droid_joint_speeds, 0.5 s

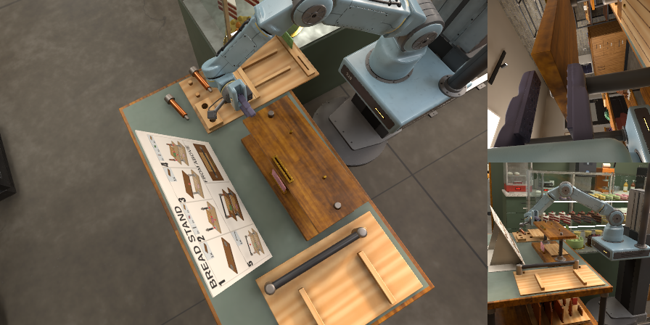R joints 16 58 -4 80 -53 -136 1, 628 0 150, -6 100 0, -2 0 -100, 27. Torso joints 522. Base. Camera 799 329 853, -11 -30 -95, -87 49 -5

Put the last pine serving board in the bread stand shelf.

[0.17, 0.06, 0.09, -0.16, -0.05, -0.09, 0.15, 0.63, 0.000, 0.000, 0.000, 0.000]
